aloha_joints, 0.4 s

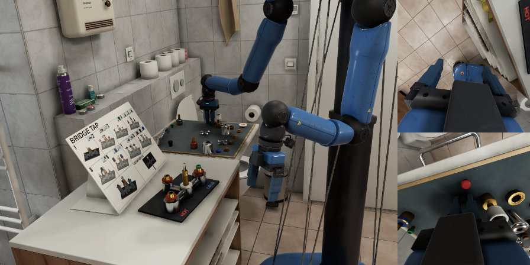R joints 81 23 65 0 -88 60, 156 -705 909, 0 0 -100, -63 78 0, 18. L joints 0 1 117 0 -106 0, 464 215 1027, 20 0 -98, 0 -100 0, 94. Torso joints 831. Base. Camera 1003 980 1564, -39 -85 -36, -90 44 -7
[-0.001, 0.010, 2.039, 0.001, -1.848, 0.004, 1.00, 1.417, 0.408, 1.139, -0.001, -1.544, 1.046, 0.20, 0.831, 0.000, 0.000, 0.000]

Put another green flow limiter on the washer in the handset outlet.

[0.000, 0.010, 2.039, 0.001, -1.848, 0.003, 1.00, 1.415, 0.402, 1.182, -0.001, -1.581, 1.044, 0.11, 0.831, 0.000, 0.000, 0.000]
